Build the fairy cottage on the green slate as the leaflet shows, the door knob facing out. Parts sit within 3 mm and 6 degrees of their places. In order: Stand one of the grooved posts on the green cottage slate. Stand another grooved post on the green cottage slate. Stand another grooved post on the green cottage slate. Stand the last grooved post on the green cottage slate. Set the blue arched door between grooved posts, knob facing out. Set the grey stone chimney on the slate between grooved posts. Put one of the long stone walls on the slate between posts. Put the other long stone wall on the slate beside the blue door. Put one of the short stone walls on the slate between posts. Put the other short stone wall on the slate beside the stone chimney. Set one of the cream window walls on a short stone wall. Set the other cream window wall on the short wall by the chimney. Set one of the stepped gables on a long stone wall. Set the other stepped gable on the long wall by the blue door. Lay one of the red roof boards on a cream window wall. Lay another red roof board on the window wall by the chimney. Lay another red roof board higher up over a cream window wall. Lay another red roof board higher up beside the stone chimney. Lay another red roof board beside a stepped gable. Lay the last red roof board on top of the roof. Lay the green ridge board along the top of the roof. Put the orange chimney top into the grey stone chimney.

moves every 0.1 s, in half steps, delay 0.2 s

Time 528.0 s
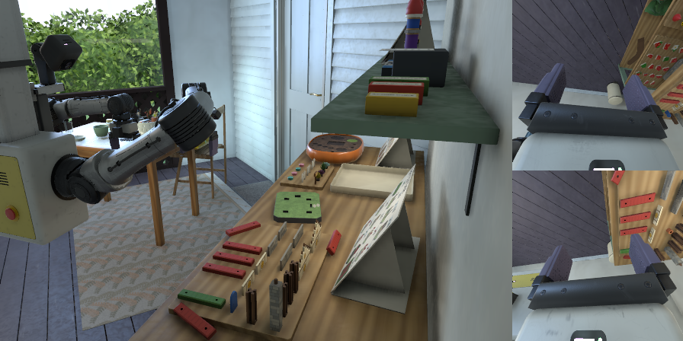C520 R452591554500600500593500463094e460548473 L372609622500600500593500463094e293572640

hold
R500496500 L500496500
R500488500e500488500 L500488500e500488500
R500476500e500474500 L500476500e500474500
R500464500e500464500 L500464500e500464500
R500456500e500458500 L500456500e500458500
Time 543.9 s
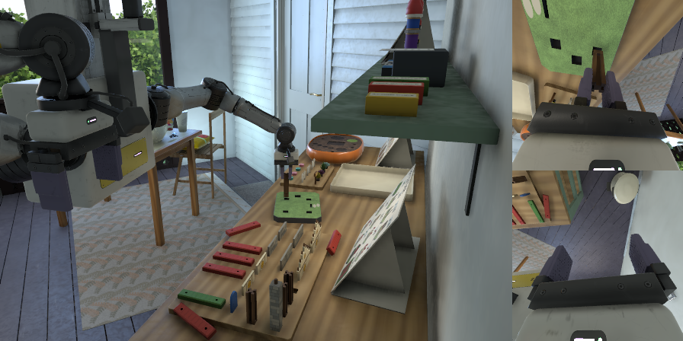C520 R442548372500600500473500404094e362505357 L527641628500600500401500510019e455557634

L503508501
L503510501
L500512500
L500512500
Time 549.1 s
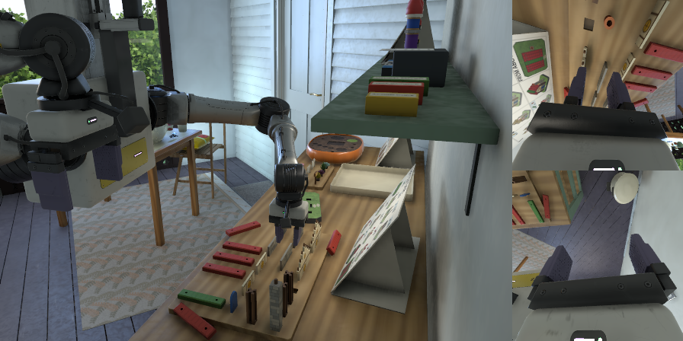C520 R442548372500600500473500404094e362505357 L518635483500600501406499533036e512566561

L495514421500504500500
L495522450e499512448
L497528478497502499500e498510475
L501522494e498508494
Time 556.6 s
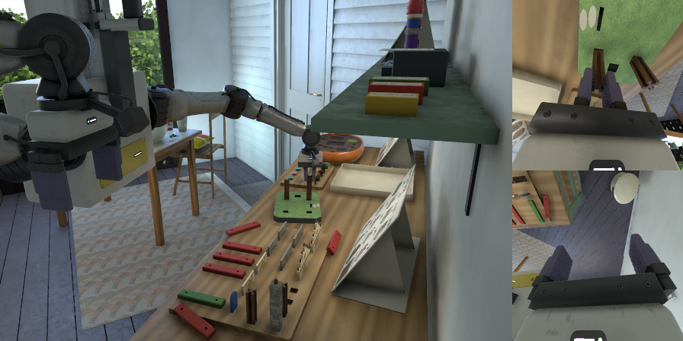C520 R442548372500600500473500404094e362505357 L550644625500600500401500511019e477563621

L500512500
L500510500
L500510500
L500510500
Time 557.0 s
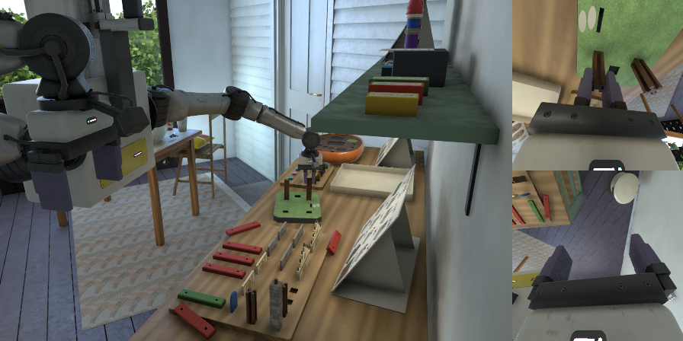C520 R442548372500600500473500404094e362505357 L550646625500600500401500511019e477564620

L500506500
L500502500
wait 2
L500500500500500500517
hold
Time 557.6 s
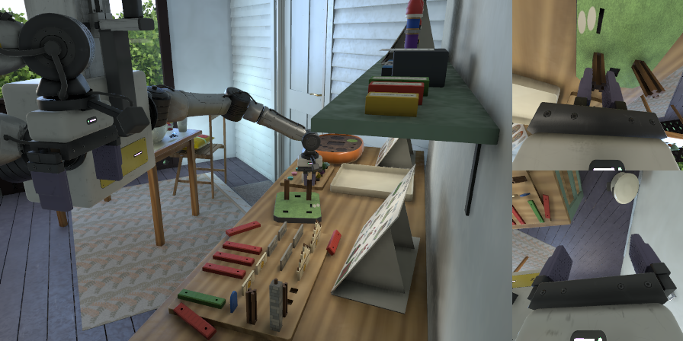C520 R442548372500600500473500404094e362505357 L550648625500600500401500511019e478564620

hold
hold
hold
hold
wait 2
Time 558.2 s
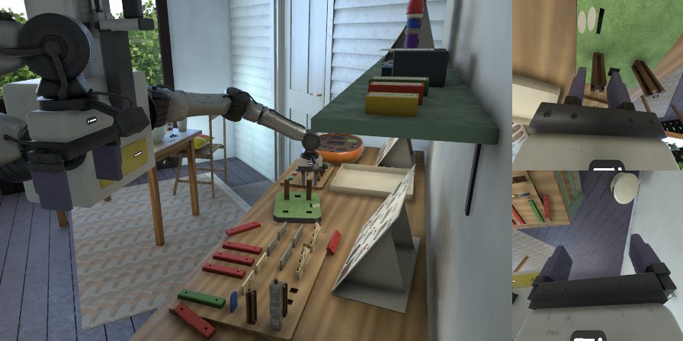C520 R442548372500600500473500404094e362505357 L550648625500600500401500511036e478564620

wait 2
L500490500
L500476500
L499458498
L498448494
L494460470500502500500
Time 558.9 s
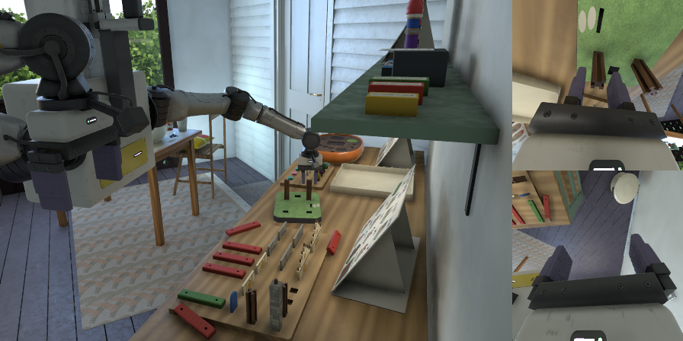C520 R442548372500600500473500404094e362505357 L550643625500600500401500511036e476562622

L488480443
L483492417498504501500e490486507
L478496404498504501500e495488503
L477498395500504500500e502496499
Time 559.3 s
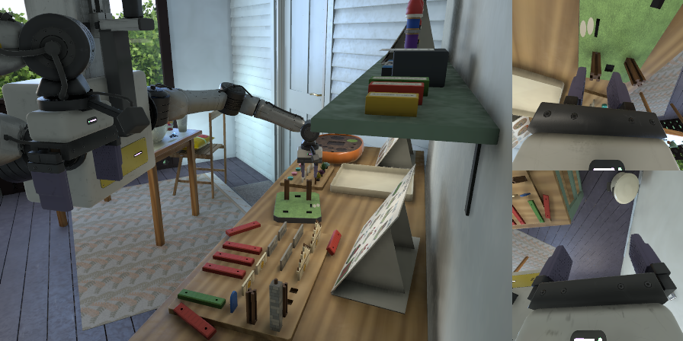C520 R442548372500600500473500404094e362505357 L548637616500600500401500512036e473559624

L476500393500506500500e507500496
L476500393498506501500e515498490
L478498392498504501500
L476498390500504500500
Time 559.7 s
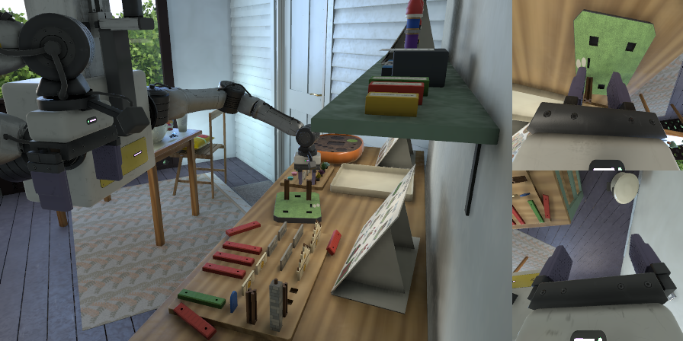C520 R442548372500600500473500404094e362505357 L543636594500600500401500516036e475558623

L475500391500506500500
L476500393
L476498393498504501500e540500466
L476498393498506501500
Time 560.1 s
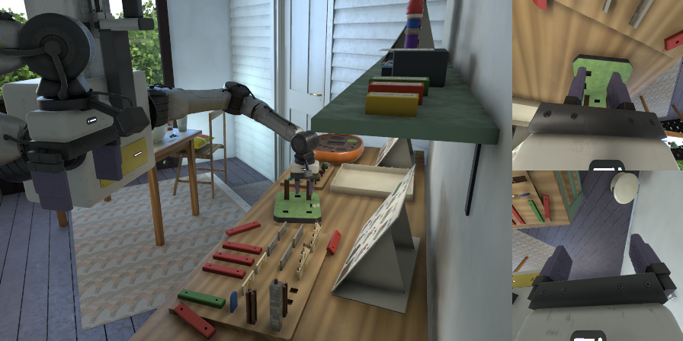C520 R442548372500600500473500404094e362505357 L537636567501600500402500520036e481560618

L478498392500506500500
L475500391500504500500
L475498391500504500500
L478498392500506500500e550506435
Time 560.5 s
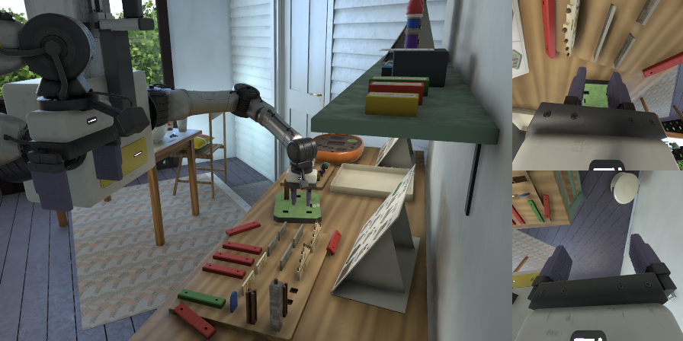C520 R442548372500600500473500404094e362505357 L532636543500600500403500523036e491561608

L478500392498506501500e550504428
L478498392498504501500e546506425
L476498393500504500500e543510420
L476498393500506500500e539510415
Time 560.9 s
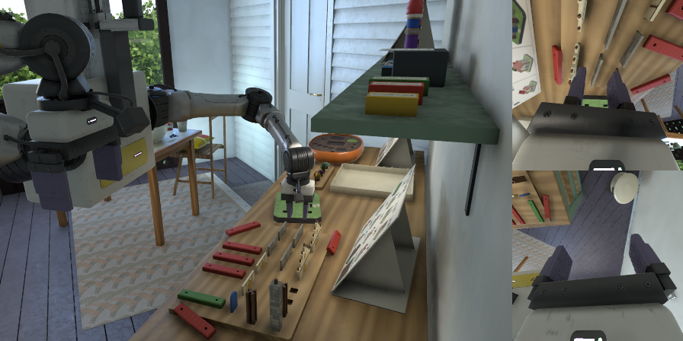C520 R442548372500600500473500404094e362505357 L527636522500600500404500527036e502562592

L476498393500506500500e536508410
L476498393500504500500
L476498393500504500500
L478498392500506500500
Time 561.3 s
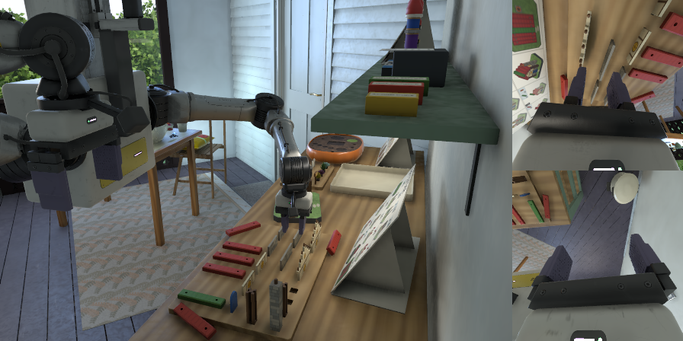C520 R442548372500600500473500404094e362505357 L522635498500600500405500530036e510565572

L476498390
L475500391498504501500e508508398
L475502396498506501500e502506400
L480506407499504498500
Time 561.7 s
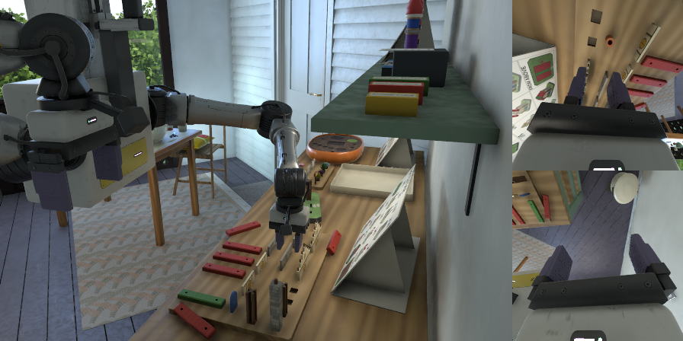C520 R442548372500600500473500404094e362505357 L517635474500600500406500533036e513567550

L483512422499504498500
L489522452
L495528479
L498522494
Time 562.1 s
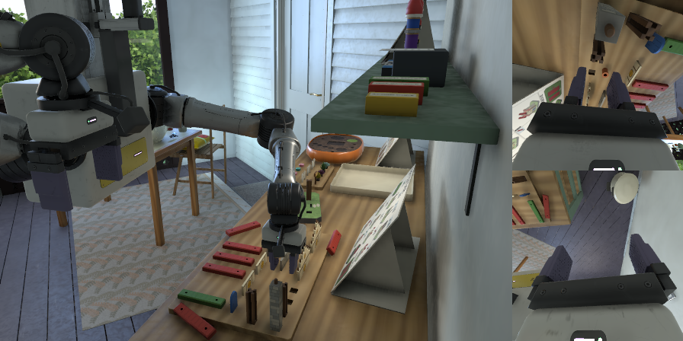C520 R442548372500600500473500404094e362505357 L513637455500600500407500537036e511570534

L499510498
hold
L501502502
hold
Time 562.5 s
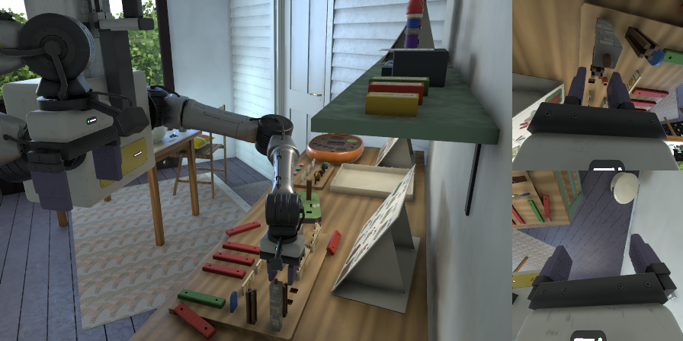C520 R442548372500600500473500404094e362505357 L512641454500600500407500537036e511572533

hold
hold
L501510502
L502522503
L499532503
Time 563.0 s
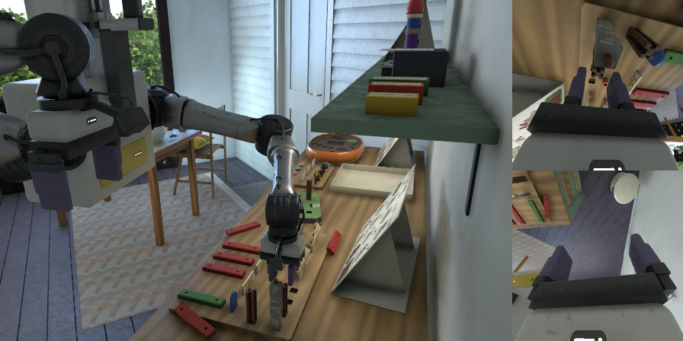C520 R442548372500600500473500404094e362505357 L512642454500600500407500536036e511573533

L498534501
L500526500
L500514500
hold
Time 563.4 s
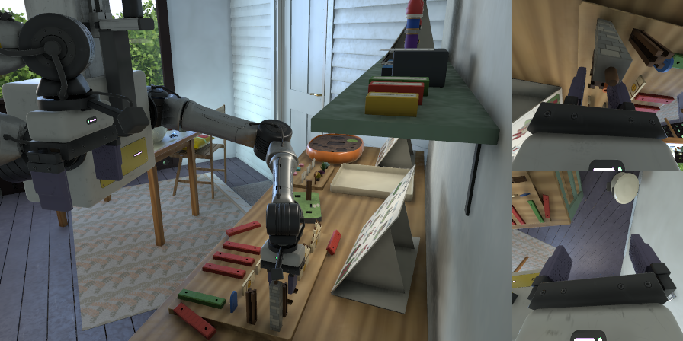C520 R442548372500600500473500404094e362505357 L512648454500600500407500536036e510577532

hold
L500498500500500500464
hold
hold
hold
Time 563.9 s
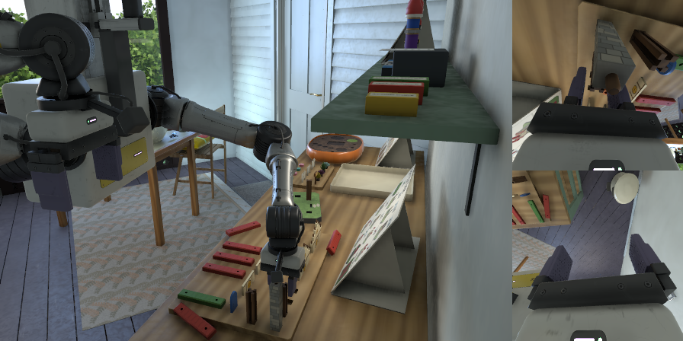C520 R442548372500600500473500404094e362505357 L512649454500600500407500536030e510577532

hold
hold
hold
hold
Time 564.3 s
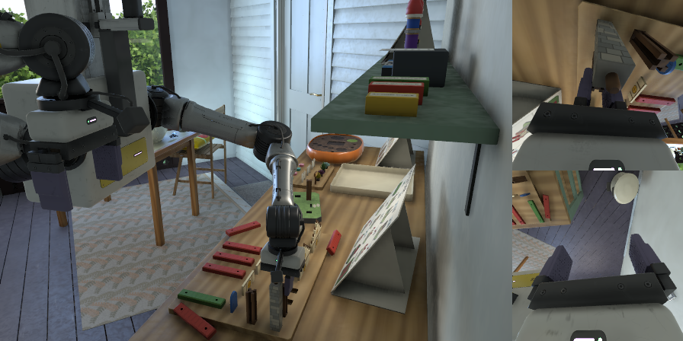C520 R442548372500600500473500404094e362505357 L512649454500600500407500536019e510577532

L500490500
L500478500e506480501
L502460499
L502450503
L502454521
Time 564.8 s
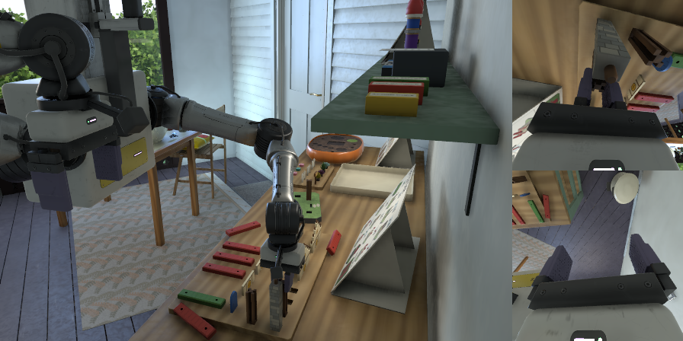C520 R442548372500600500473500404094e362505357 L512642454500600500407500537019e511573533

L502464542500498500500
L504478567501496502500
L509488588501494502500
L509492603500494500500e501482598
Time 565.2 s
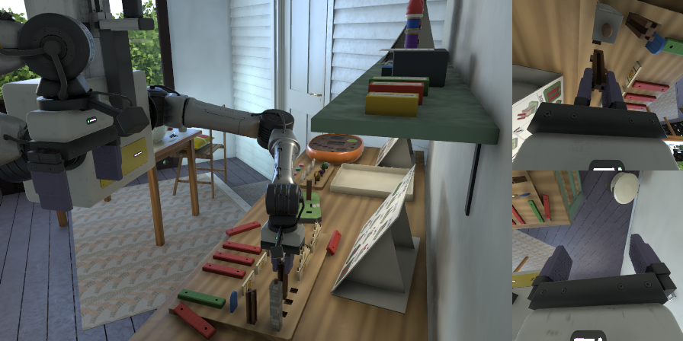C520 R442548372500600500473500404094e362505357 L513636463500600500406500535019e513569542

L508492608500494500500
L509492610501494502500
L509494610501494502500
L511496609500494500500
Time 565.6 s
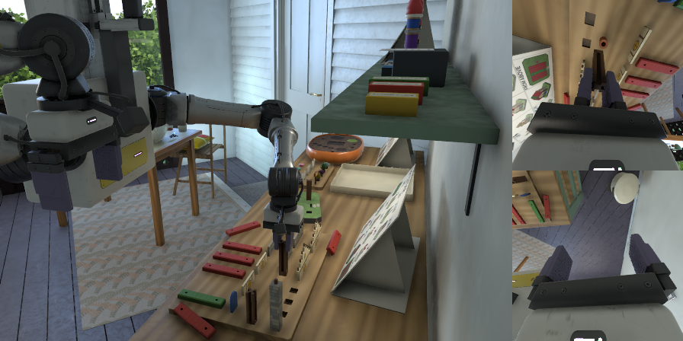C520 R442548372500600500473500404094e362506357 L515634486500600499405500531019e511565565

L511498609500494500500e468482599
L509500610501494502500
L508500608501494502500
L508500608502494499500
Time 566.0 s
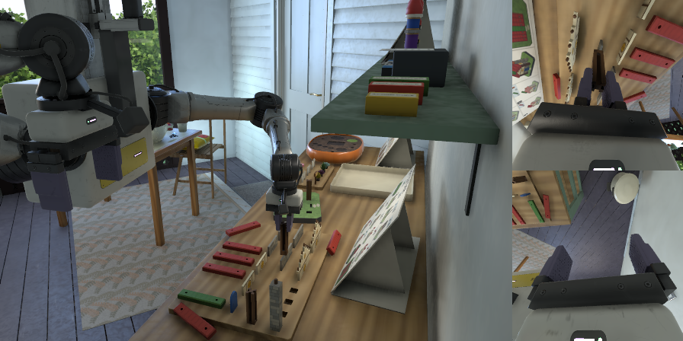C520 R442548372500600500473500404094e362506357 L517633510500600499404500526019e504562588

L509500610502494499500
L509500610500494500500
L509502610500494500500e438486573
L511502609500494500500e437486567
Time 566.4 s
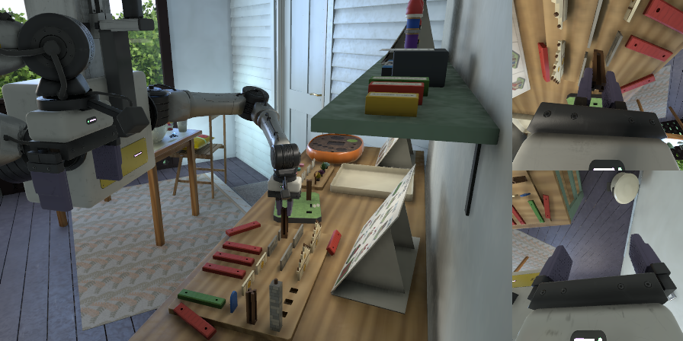C520 R442548372500600500473500404094e362506357 L519633535500600500402500522019e492561607

L511500609500494500500e437486560
L508500608500494500500
L508500608500494500500
L509504610501494502500
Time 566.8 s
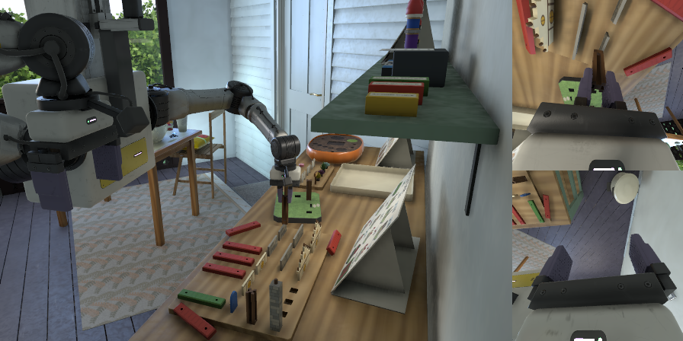C520 R442548372500600500473500404094e362505357 L521633559500600499402500517019e477557621

L509506610503494501500
L510508607502494499500
L509512603
L508520586500496500500
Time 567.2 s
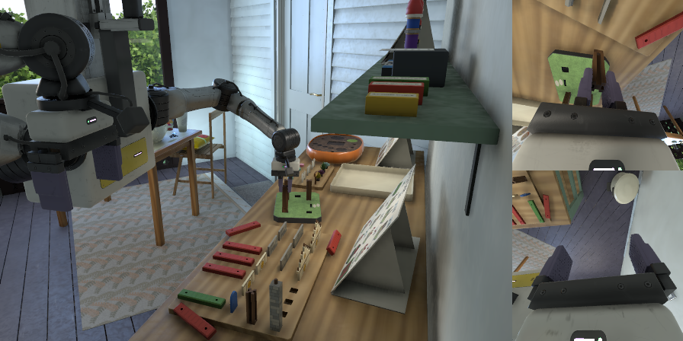C520 R442548372500600500473500404094e362505357 L523635583500600500401500513019e464557630

L506526566500496500500
L504528538
L500526514502498499500
L501518502
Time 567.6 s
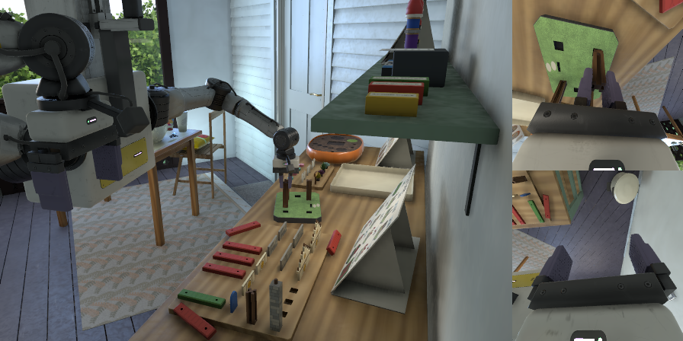C520 R442548372500600500473500404094e362505357 L525640598500600499401500511019e460557632

L500508500500500500500
L500502500
hold
hold
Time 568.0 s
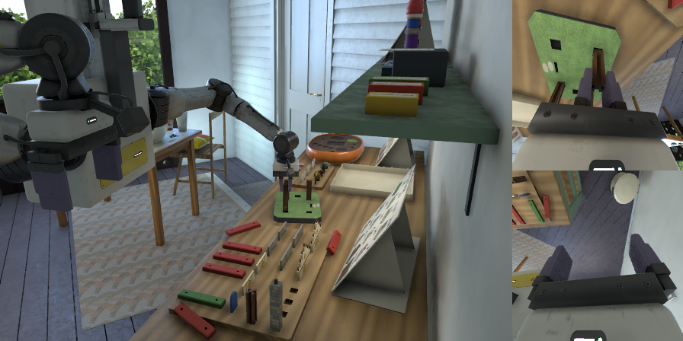C520 R442548372500600500473500404094e362505357 L525642598500600500401500510019e461557631

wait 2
L500502500
L501504502
L501506502
L501508502
L500510500
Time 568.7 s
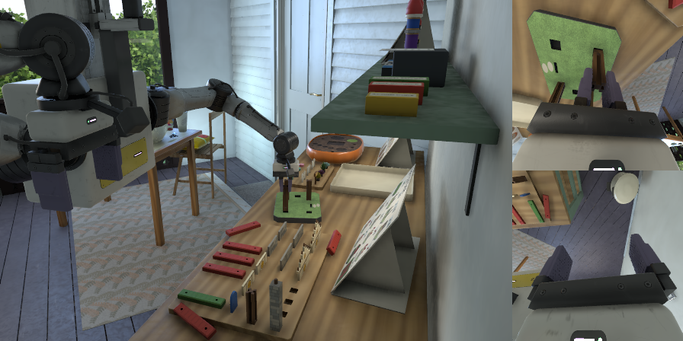C520 R442548372500600500473500404094e362505357 L525643598500600500401500510019e461558631

L500510500
L500510500
L500508500
L500508500
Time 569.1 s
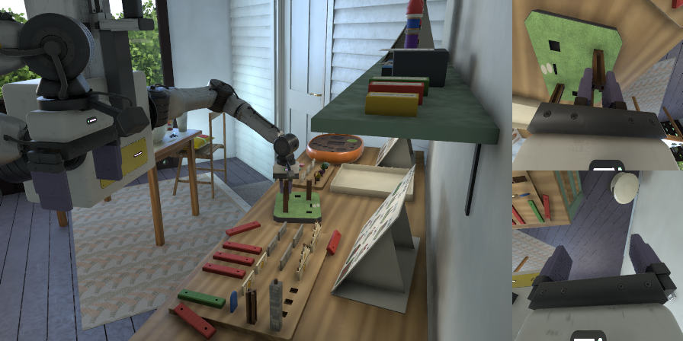C520 R442548372500600500473500404094e362505357 L525645598500600500401500510019e462558631

L500510500
L500510500
L500508500
hold
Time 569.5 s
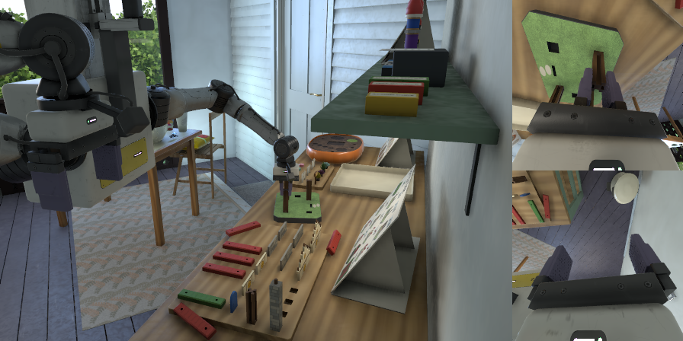C520 R442548372500600500473500404094e362505357 L525647598500600500401500510019e463559630

L502502499
hold
L500500500
hold
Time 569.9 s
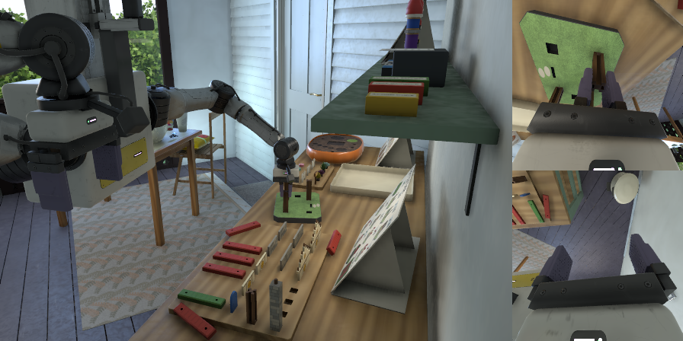C520 R442548372500600500473500404094e362505357 L525648598500600500401500510019e463559630

L500500500500500500517
hold
hold
hold
hold
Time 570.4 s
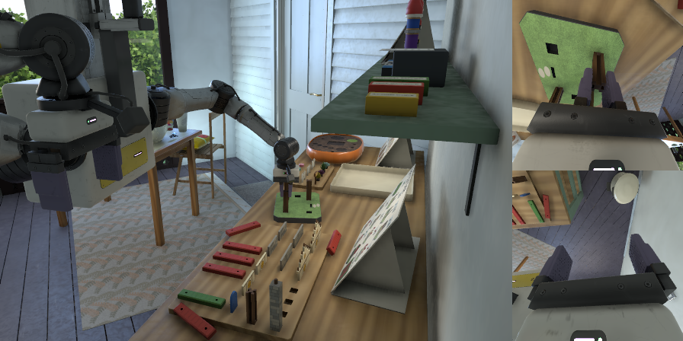C520 R442548372500600500473500404094e362505357 L525648598500600500401500510028e463559630

hold
hold
hold
L500490500
L500478500
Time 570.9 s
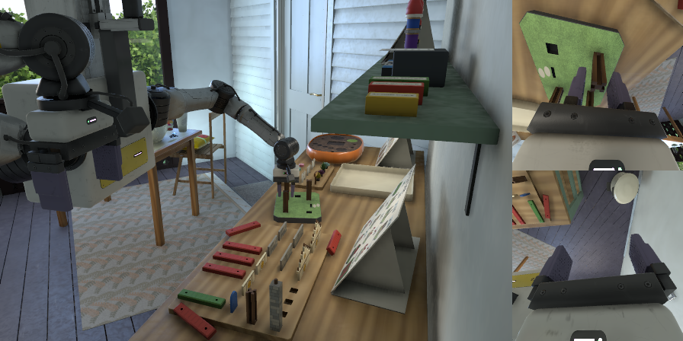C520 R442548372500600500473500404094e362505357 L525648598500600500401500510036e463559630

L500462500
L499450496
L495458475
L489476452500502500500
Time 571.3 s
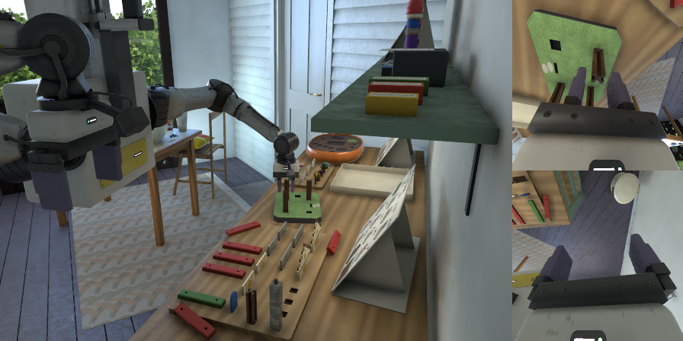C520 R442548372500600500473500404094e362505357 L525640598500600500401500510036e460557632

L487490427500504500500
L481496411500506500500e535500484
L479498401500506500500
L479498398500506500500
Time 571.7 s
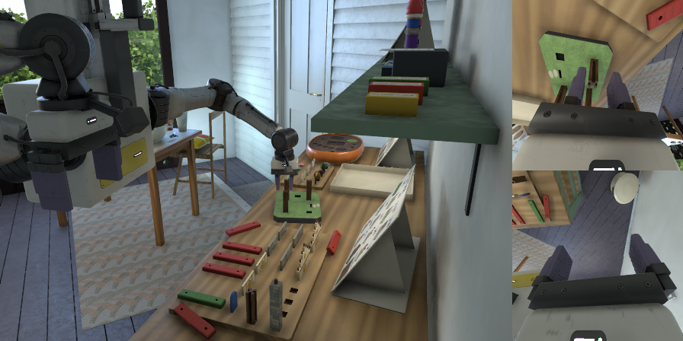C520 R442548372500600500473500404094e362505357 L521637580500600500401500514036e464557630

L479500398498504501500
L478500396498504501500
L478498396500506500500
L478498396500506500500e563506450
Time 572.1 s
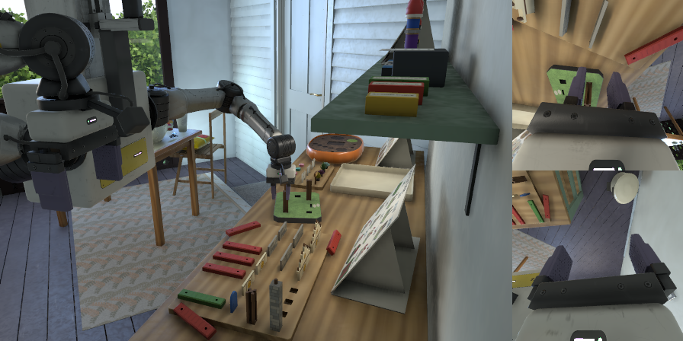C520 R442548372500600500473500404094e362505357 L516636558500600500401500517036e475559623

L478500396500506500500e566508441
L481498397500506500500e564510437
L479498398498506501500e561512432
L479498398500506500500e560512425
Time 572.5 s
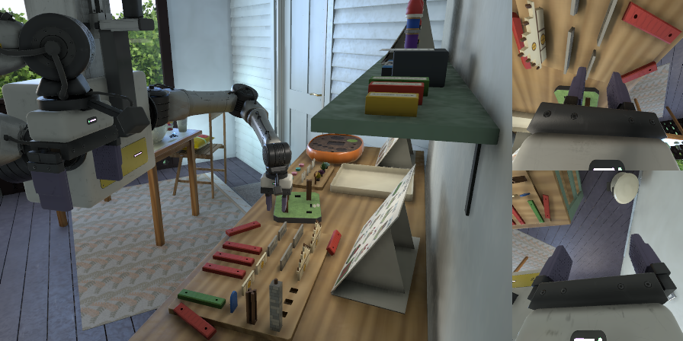C520 R442548372500600500473500404094e362505357 L512636537500600500402500521036e489561610

L478498396500504500500e559512416
L478498396500504500500
L479498398500506500500
L478500396498506501500
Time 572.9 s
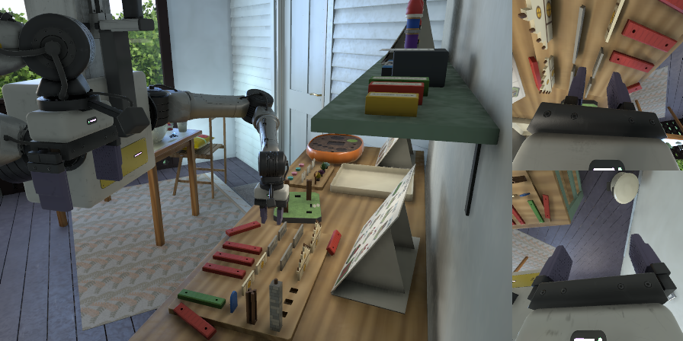C520 R442548372500600500473500404094e362505357 L507636515500600501403500525036e502564592

L478500396498506501500
L479498398499506498500e531510399
L478498396499506498500e526506396
L478498396
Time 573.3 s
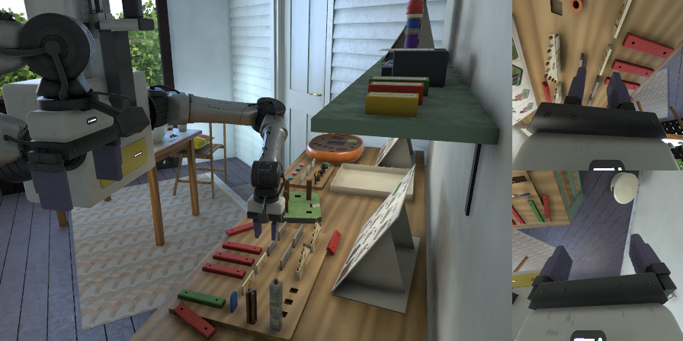C520 R442548372500600500473500404094e362505357 L502635489500600500405500530036e510567571

L478498396500504500500
L479498398500506500500
L478498396498506501500
L479500401500506500500
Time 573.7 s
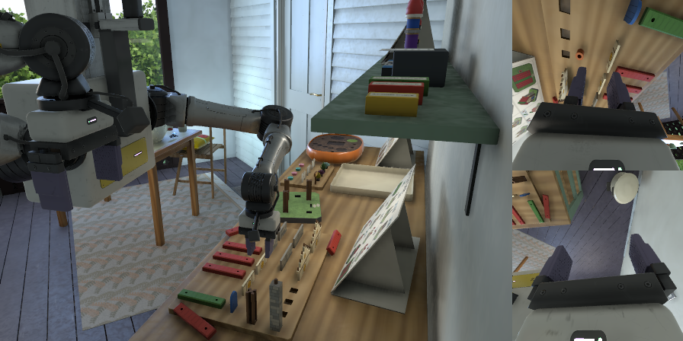C520 R442548372500600500473500404094e362505357 L498635469500600500405500533036e513570547

L481508414e489506413
L485516431497504499500
L492522460
L498526482
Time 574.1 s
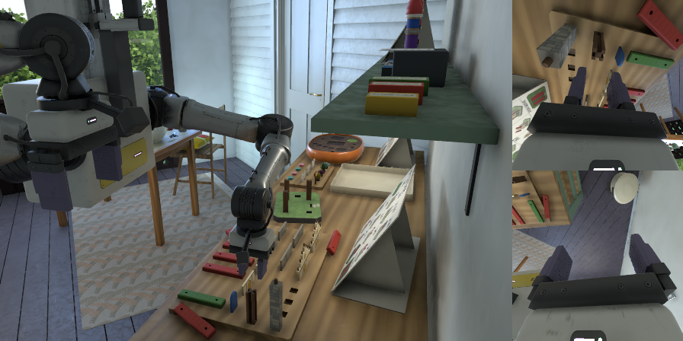C520 R442548372500600500473500404094e362505357 L494637450500600500407500536036e510572528

L501520497500500500500
L500510500
L500504500
hold
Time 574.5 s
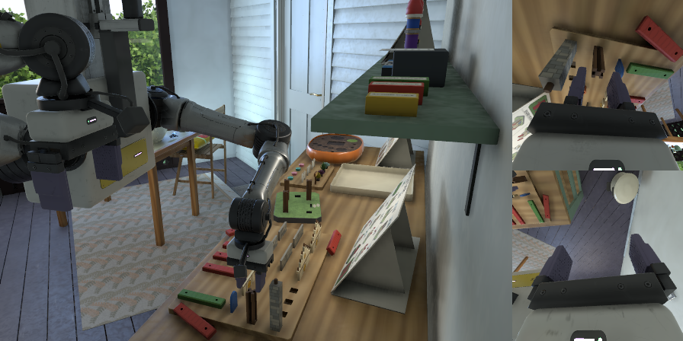C520 R442548372500600500473500404094e362505357 L493641448500600500407500536036e509575526

hold
hold
hold
L501510502
L499520503
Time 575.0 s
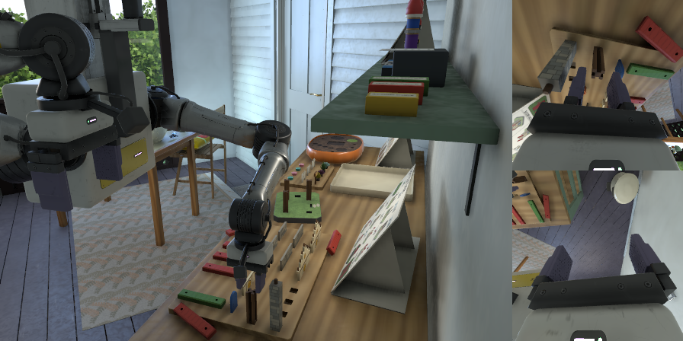C520 R442548372500600500473500404094e362505357 L493641448500600500407500536036e509575526

L499530503
L498534501
L497526499
L500512500
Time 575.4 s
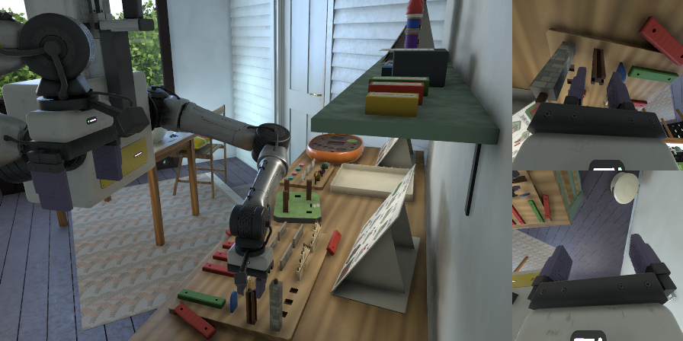C520 R442548372500600500473500404094e362505357 L493647448500600500407500536036e508579526

hold
hold
L500500500500500500464
hold
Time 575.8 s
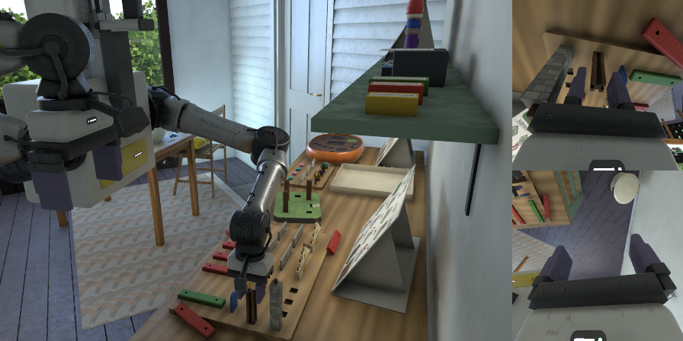C520 R442548372500600500473500404094e362505357 L493649448500600500407500536036e508580526

hold
hold
hold
hold
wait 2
